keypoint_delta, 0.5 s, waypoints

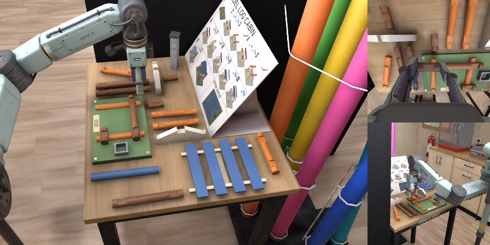R -113 680 806, 1 100 1, 14 1 -99, 49. Base. Camera 773, 2 73 69, 100 -3 0

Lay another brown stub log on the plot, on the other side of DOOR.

R396528472499501487501499505 B500500500
